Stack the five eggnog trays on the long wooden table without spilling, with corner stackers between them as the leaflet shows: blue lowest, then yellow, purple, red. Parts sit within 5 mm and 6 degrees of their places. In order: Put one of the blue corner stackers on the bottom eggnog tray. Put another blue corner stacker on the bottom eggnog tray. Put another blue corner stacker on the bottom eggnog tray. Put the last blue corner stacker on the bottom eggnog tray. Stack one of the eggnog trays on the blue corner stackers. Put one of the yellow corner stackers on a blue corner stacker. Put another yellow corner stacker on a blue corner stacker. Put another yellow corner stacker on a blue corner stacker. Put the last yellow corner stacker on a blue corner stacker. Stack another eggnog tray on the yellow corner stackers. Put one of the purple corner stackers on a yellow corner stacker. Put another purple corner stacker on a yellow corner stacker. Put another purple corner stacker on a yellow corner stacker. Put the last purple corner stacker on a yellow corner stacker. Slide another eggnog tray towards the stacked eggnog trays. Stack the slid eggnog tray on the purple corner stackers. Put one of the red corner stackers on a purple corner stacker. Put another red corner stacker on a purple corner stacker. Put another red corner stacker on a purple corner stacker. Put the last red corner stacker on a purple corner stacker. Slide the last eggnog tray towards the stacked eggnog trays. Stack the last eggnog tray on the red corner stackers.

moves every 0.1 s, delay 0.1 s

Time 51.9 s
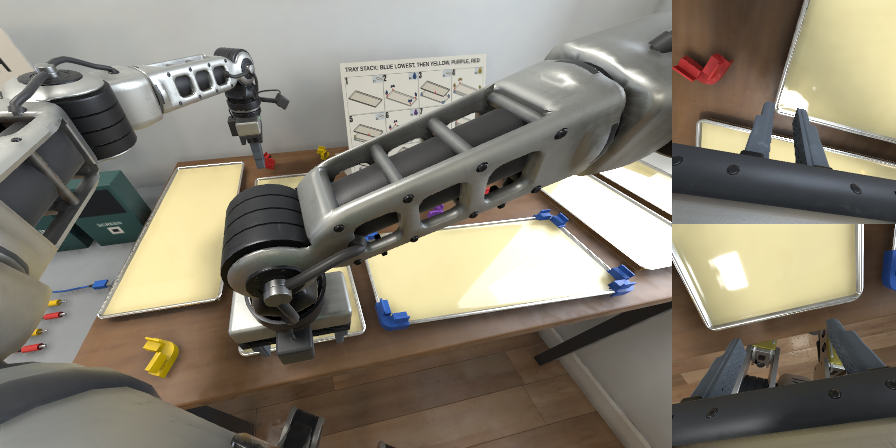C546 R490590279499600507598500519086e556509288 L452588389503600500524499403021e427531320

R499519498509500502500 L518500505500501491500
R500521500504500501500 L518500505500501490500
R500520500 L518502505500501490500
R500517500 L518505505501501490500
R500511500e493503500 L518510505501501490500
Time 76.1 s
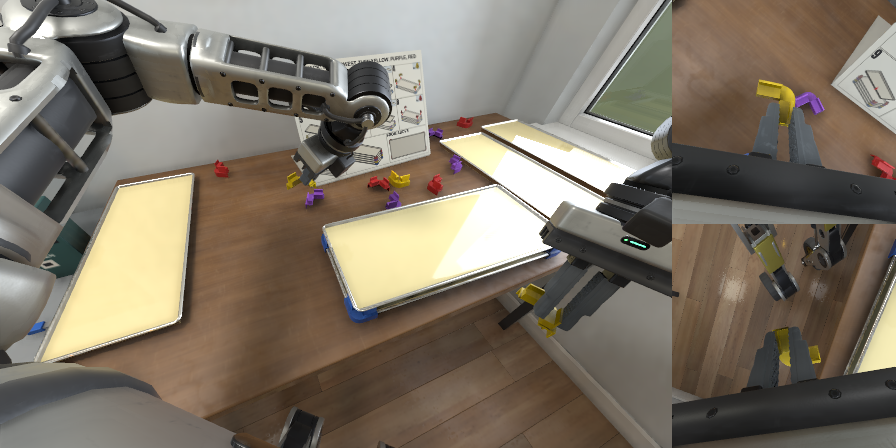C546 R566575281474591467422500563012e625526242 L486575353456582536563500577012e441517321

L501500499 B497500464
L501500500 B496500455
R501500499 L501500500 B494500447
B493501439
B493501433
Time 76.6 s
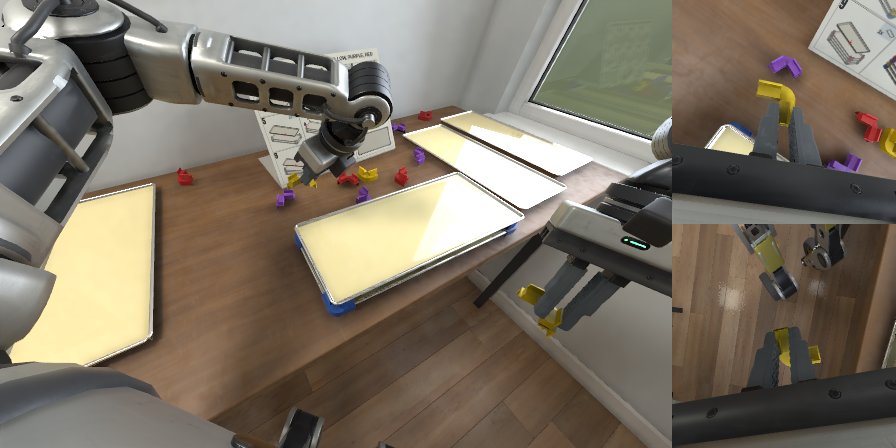C546 R566575281473591467423500563012e625526242 L486575353456582536563500577012e441517321

L501499500 B493501428
L501500500 B493500425
B493500422
B492500422
B492501423
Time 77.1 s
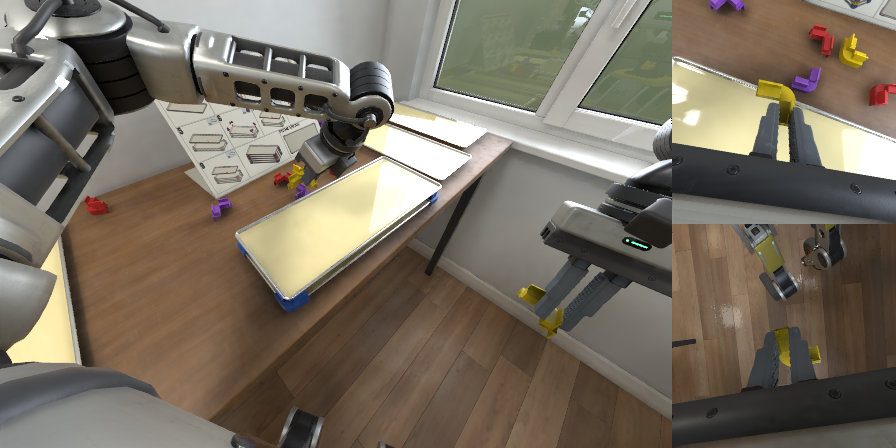C546 R566575281473591467423500563012e626526238 L487575353455582536563500577012e444517323

B492501425
B493501429
B494500435
B494500441
B495500448
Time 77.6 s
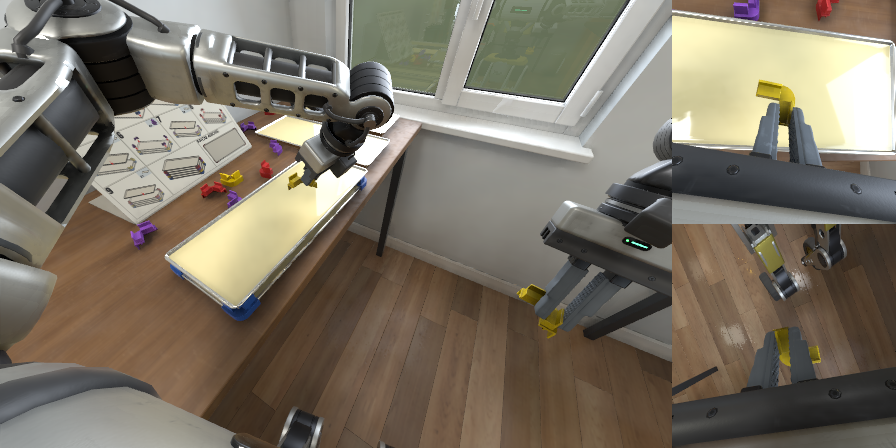C546 R566575281473591467423500563012e625526242 L487575353455582536563500578012e441517321

B496500457
L499500500 B497500467
B498500477
R499499500 B499500487
R499500501 L498500500 B501500496
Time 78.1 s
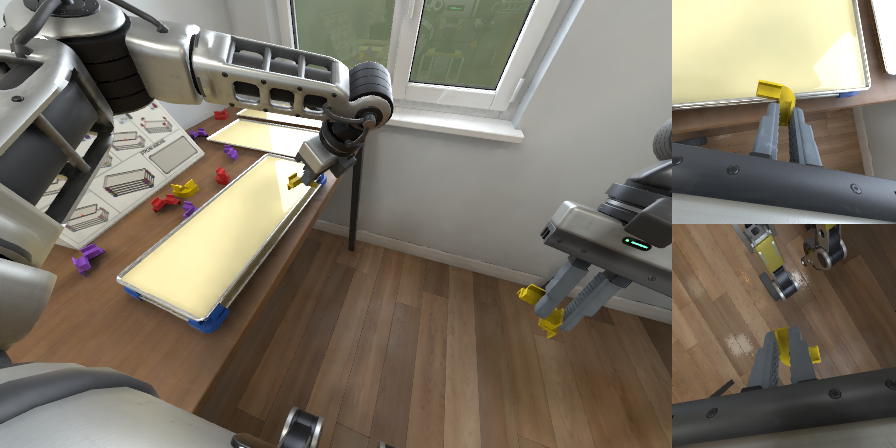C546 R566575281473591467423500563012e625526242 L486575353455582536563500577012e441517322

R499500501 B506500500
B514500501
B522500500
B530500500
B537500500
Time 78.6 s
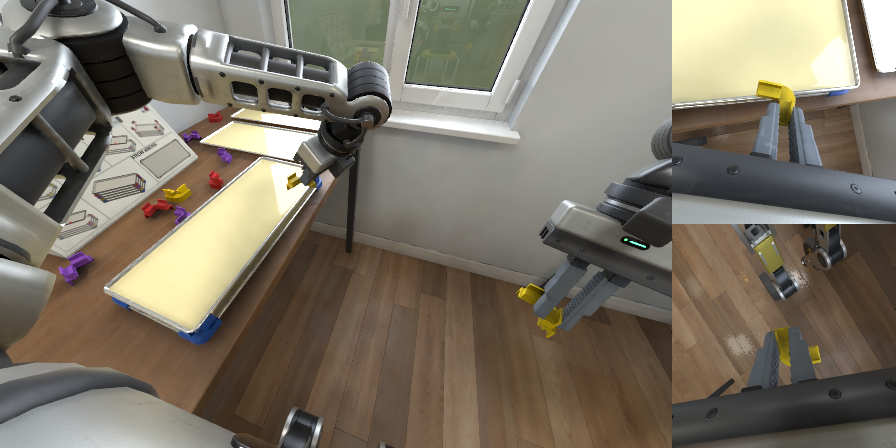C545 R566575281474591467423500563012e625526243 L486575353456582536563500577012e440517322

B544500500
B550500499
B555500499
B559500500
B563500500
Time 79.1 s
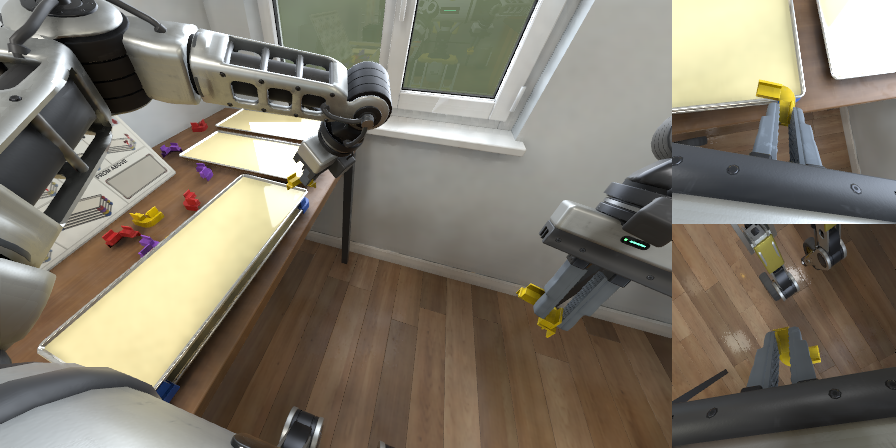C545 R566575281473591467423500563012e625526243 L486575353456582536563500577012e440517321

B566500500
B568500499
B569500499
B569500500
B569500500
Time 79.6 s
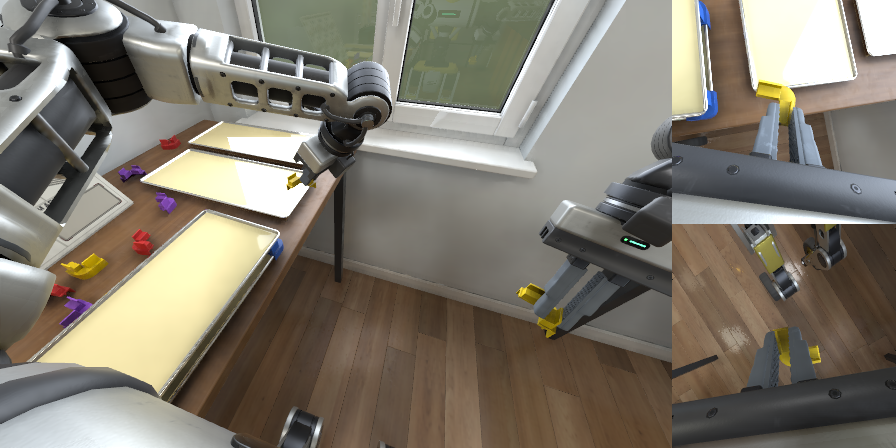C546 R566575281473591467423500563012e626526246 L486575353456582536563500577012e442517325

B568500500
B566500500
B562500500
B558500499
B553500499
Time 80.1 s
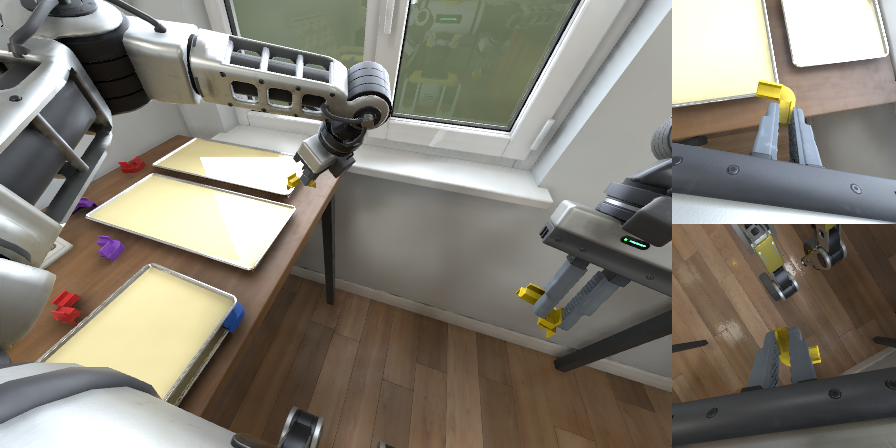C546 R566575281473591467423500563012e626526245 L486575353456582536563500577012e441517324

B548500500
B541500500
B535500500
B528500500
B520500500
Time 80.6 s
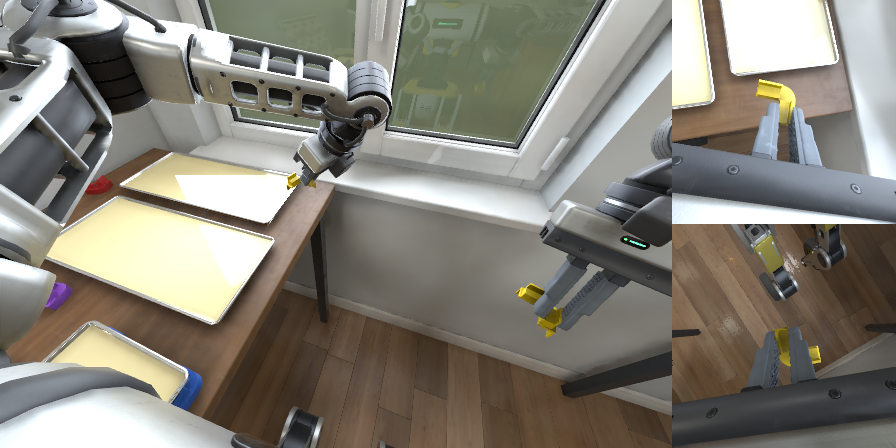C546 R566575281473591467423500563012e625526242 L486575353455582536563500577012e440517321

B512500500
L500499499
B501500503
B500500508
B501500514
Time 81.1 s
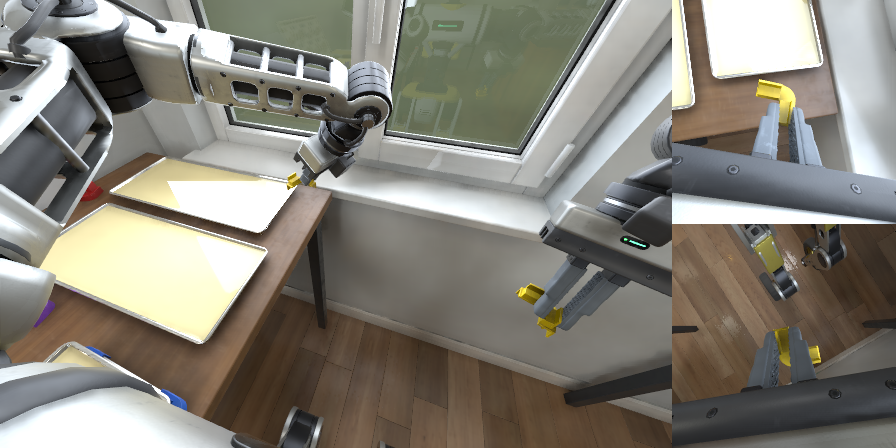C545 R566575281473591467423500563012e625526243 L486575353455582536563500577012e440517321

B501500520
B502500525
L499500500 B502500531
B502500536
B502500541
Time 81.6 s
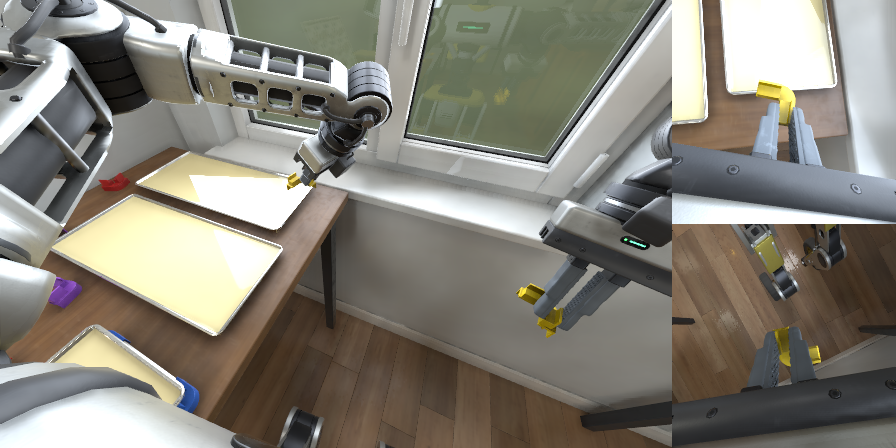C546 R566575281473591467423500563012e625526243 L486575353456582536563500577012e440517321

B503500546
R500500501 B503500551
L499500500 B503500556
R499500500500499500500 L499500500500499500500 B503500560
B503501564
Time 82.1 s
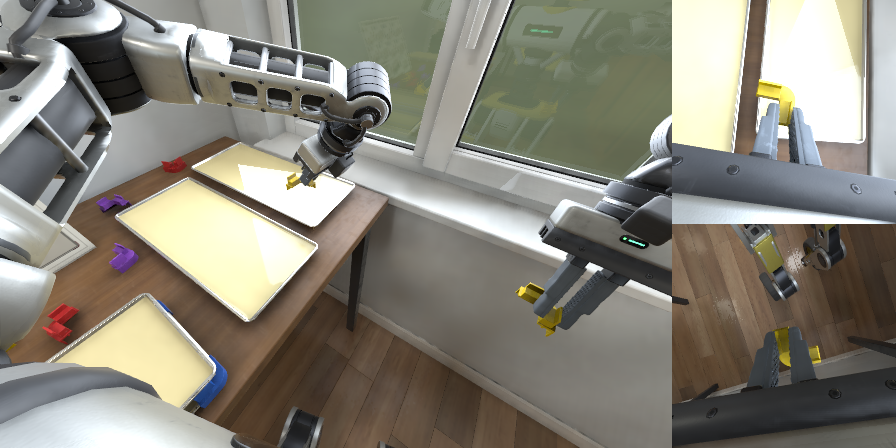C546 R566575281473591467423500563012e625526243 L486575353456582536563500577012e440517321

L500500500 B503501568
B504500571
B504500573
B504500576
B504500579
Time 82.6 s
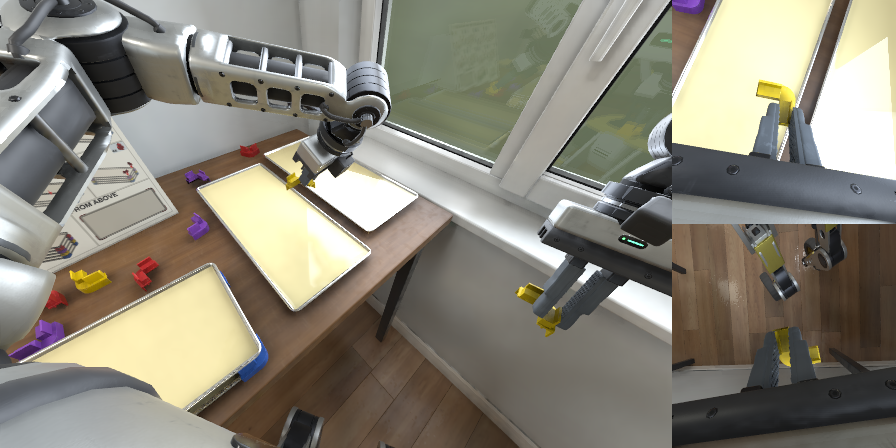C546 R566575281474591467422500563012e625526243 L486575353455582536563500578012e440517321

B504500581
B504501582
B504501583
B504500584
B505500584
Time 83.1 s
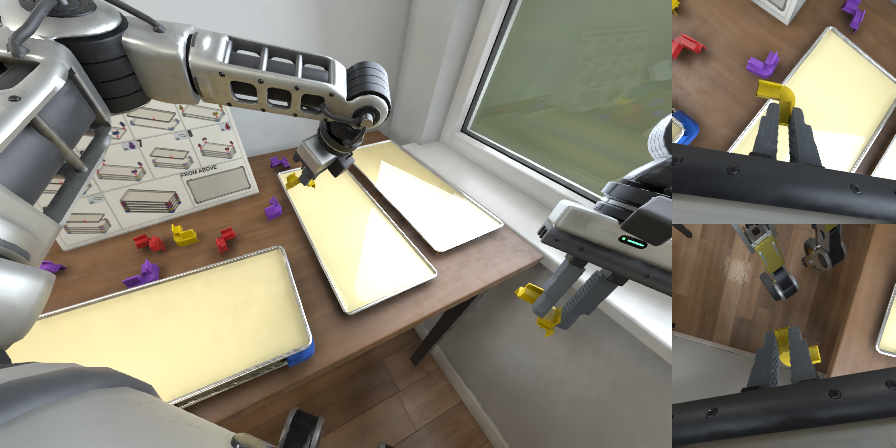C546 R566575281474591467422500563012e625526243 L486575353455582536563500578012e440517321

R500500500 B505500584
B504500584
B504500583
B504501581
L500500500 B504501579
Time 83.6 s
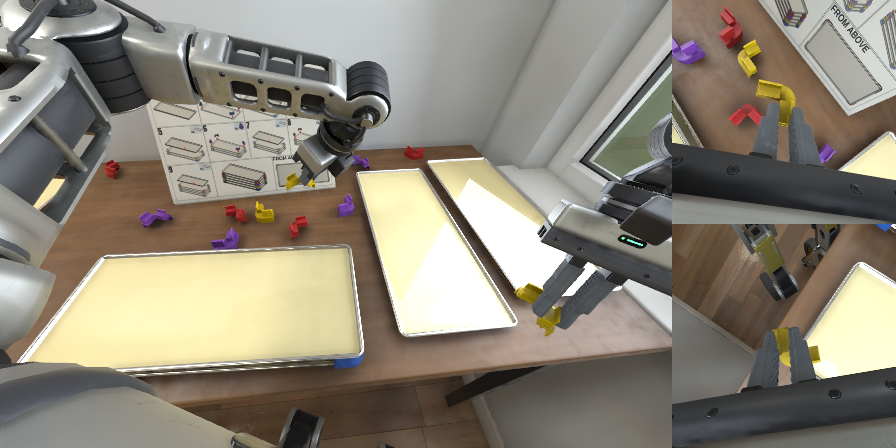C546 R566575282474591467422500563012e625526243 L486575353455582536563500578012e440517321

B504500578
B504500576
B504500573
B504500569
B503500565
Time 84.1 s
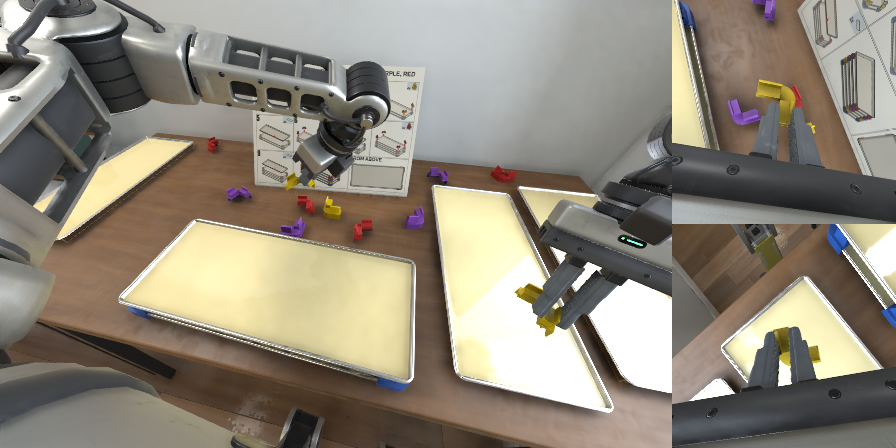C546 R566575282474591467422500563012e625526243 L486575353455582536563500578012e440517321

B503500562
B503500558
B503500554
L501500500 B503501549
B502501544
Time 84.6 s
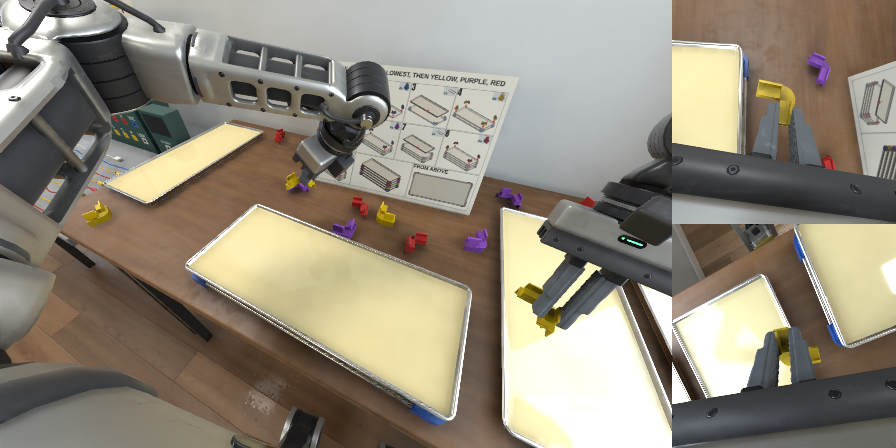C546 R566575281474591467422500563012e625526243 L486575353455582536563500578012e440517321

B502500539
R501500499 B502500534
B501500529
B501500523
B501500517
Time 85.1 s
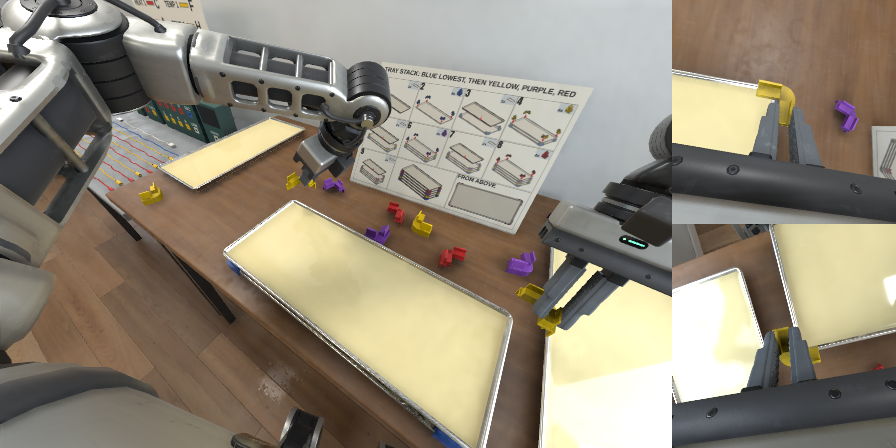C546 R566575281474591467422500563012e625526243 L486575353455582536563500578012e440517321

L502500500 B501500511
B500500506
hold
hold
L500500500500501500500
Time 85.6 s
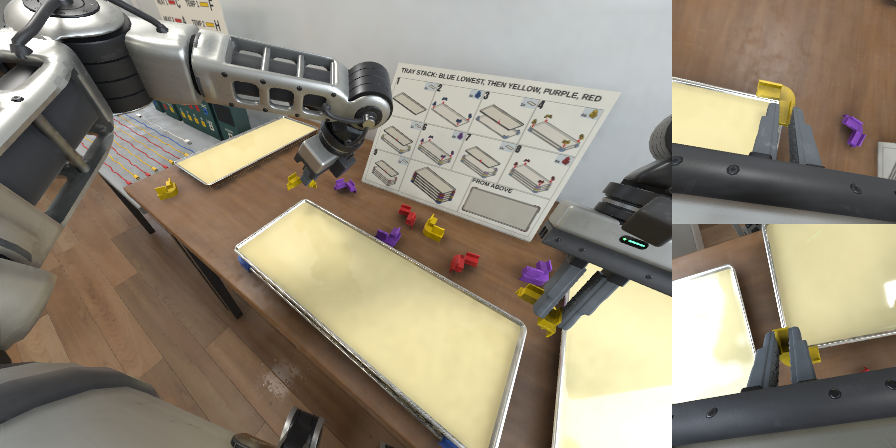C546 R566575281474591467422500563012e625526243 L486575353455582536563500578012e441517321

hold
hold
R501503500 L501503501
R501508500 L502508502e504498500
R501516500 L501516501e505497500
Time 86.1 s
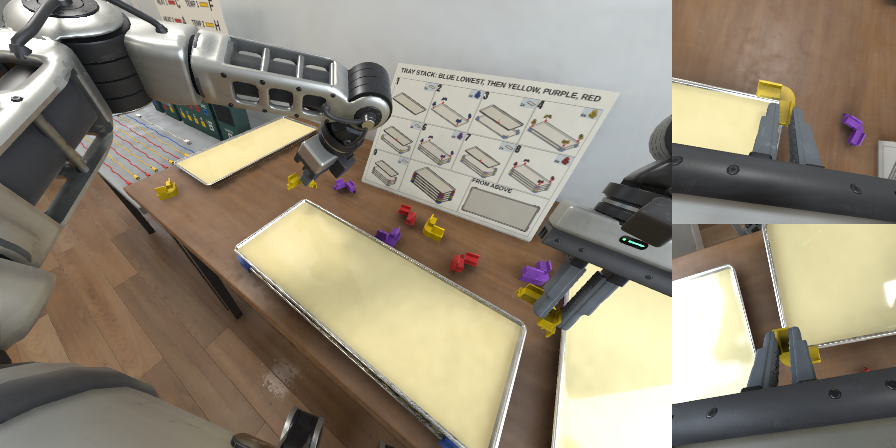C546 R566576281474591467422500563012e625527243 L487576353456582536563500577012e442517321

R501521500 L500520500e504502501
R500517500 L500518500
R500511500 L500512500
R500510500 L500510500
R499510500 L500510499
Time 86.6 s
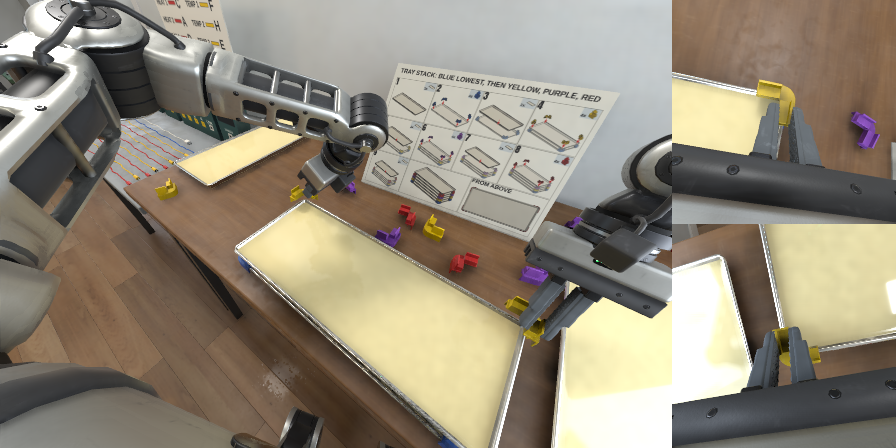C546 R566584281474591467422500562012e625530243 L487584353456582536563500577012e443518322

R498508500 L501508498
R496505500 L501505497
R497503500 L500503497
R499503500 L500503498
R499504500 L500504499
